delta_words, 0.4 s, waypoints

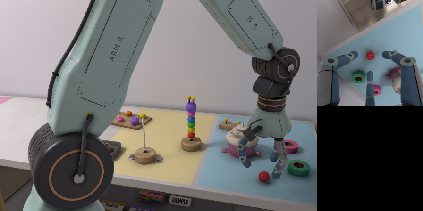R 242 424 654, 1 100 1, -26 0 97, 65, tips 0 -41 147, 35 21 146, -35 20 147. Base. Camera 475, -1 37 93, 100 4 0

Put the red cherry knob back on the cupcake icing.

R down 26 close 16t500509500i493496500m507496500 B499500500
